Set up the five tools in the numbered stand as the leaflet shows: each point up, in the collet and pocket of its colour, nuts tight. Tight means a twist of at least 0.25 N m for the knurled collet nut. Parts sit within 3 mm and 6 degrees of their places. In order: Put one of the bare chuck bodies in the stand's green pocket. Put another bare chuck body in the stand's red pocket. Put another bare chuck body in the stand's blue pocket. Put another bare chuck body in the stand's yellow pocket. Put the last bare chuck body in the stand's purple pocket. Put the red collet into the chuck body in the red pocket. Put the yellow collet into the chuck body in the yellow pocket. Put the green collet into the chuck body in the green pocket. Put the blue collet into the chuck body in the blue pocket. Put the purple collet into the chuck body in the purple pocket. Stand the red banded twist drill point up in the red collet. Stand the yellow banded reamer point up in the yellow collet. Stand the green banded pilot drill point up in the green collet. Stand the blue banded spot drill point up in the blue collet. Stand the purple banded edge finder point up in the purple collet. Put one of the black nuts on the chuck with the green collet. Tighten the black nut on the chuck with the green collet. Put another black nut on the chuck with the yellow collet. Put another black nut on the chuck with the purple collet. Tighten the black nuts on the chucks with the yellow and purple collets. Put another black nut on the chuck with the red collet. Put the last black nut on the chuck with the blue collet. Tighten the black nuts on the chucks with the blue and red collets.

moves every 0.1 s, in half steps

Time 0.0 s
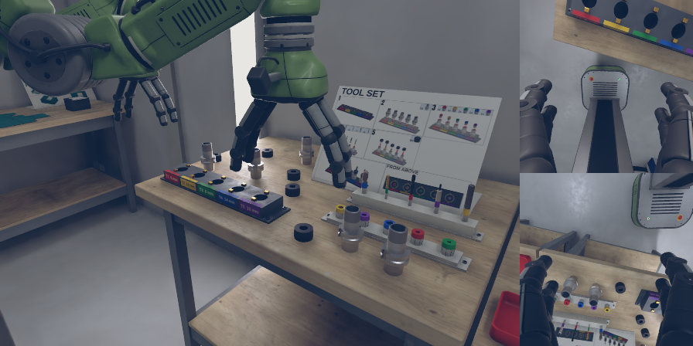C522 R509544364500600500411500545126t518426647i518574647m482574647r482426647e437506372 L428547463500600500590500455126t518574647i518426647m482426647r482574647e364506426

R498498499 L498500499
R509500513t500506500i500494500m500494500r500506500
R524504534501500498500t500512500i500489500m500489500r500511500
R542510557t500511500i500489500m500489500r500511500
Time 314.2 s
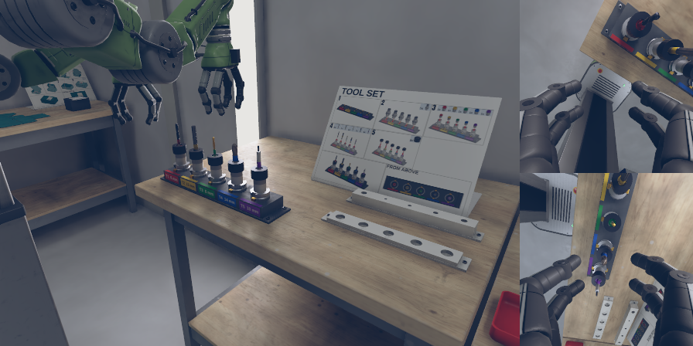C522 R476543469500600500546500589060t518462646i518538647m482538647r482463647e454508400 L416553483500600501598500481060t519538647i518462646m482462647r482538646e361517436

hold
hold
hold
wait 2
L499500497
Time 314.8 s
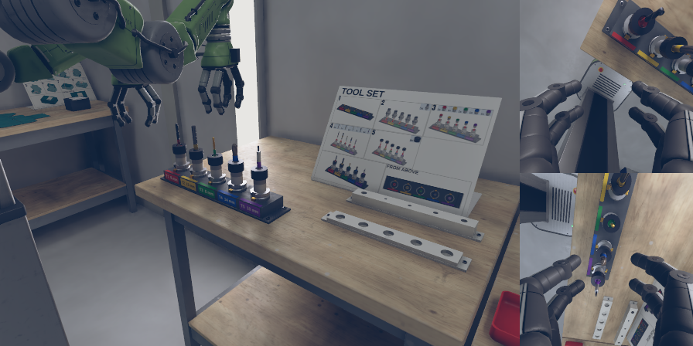C522 R476543469500600500546500589060t518462646i518538647m482538647r482463647e454508400 L416554482500600500598500482060t519538647i518462646m482462647r482538646e360514435

R501500498 L499502497
hold
hold
R499500497
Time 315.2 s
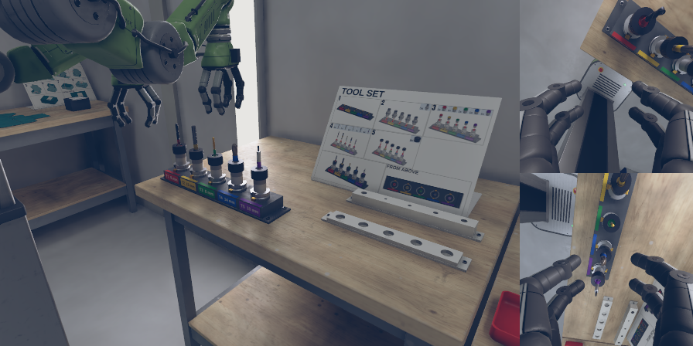C522 R476543469500600500546500589060t518462646i518538647m482538647r482463647e454508400 L416554482500600500598500482060t519538647i518462646m482462647r482538646e360514435

hold
hold
hold
hold
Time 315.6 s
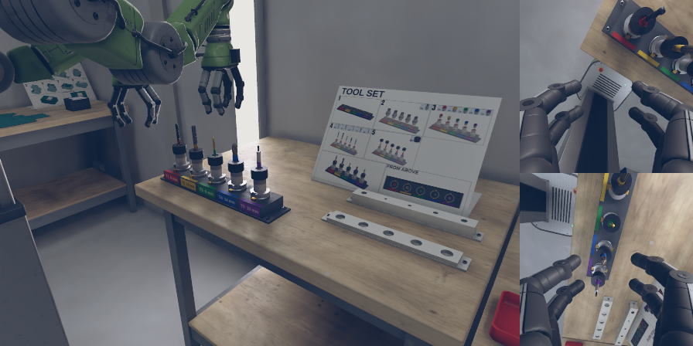C522 R476544469500600500546500589060t518462646i518538647m482538647r482463647e454508400 L416554482500600500598500482060t519538647i518462646m482462647r482538646e360514435

hold
hold
hold
hold
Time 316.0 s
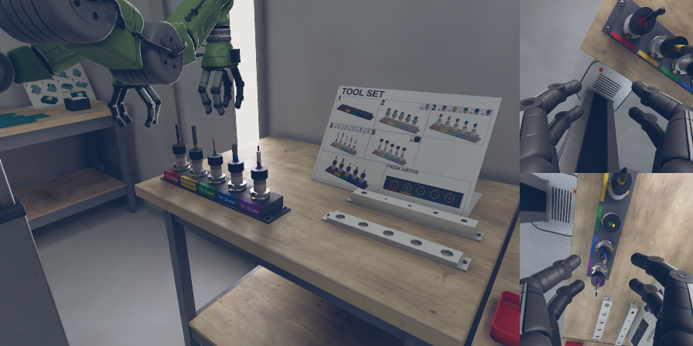C522 R476544469500600500546500589060t518462646i518538647m482538647r482463647e454508400 L416554482500600500598500482060t519538647i518462646m482462647r482538646e360514435

done
